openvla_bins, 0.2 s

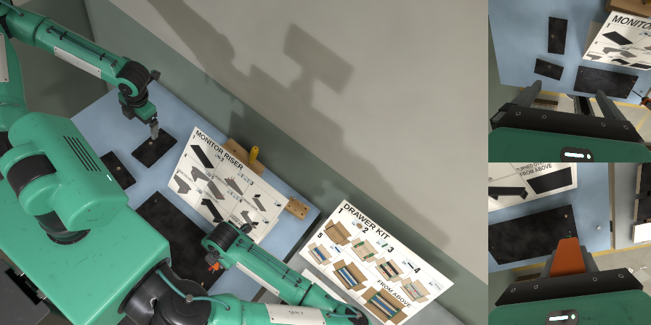R -84 302 1178, -14 48 87, 73 64 -24, 42. L -321 -120 1172, -14 48 86, 76 61 -22, 110. Base. Camera 1378, 14 -48 -86

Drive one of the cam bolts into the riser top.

128 128 128 128 128 128 74 128 128 128 128 128 128 255 128 128 128
